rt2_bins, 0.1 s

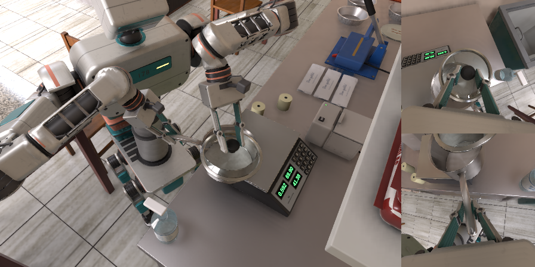R 383 -51 1094, 26 41 -87, 61 -77 -18, 23. L 566 39 1186, 50 -9 -86, -18 -98 0, 39. Camera 879 -290 1777, -51 36 -78, 58 81 0

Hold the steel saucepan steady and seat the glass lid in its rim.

0 128 128 128 128 128 128 224 121 133 126 129 127 130 255
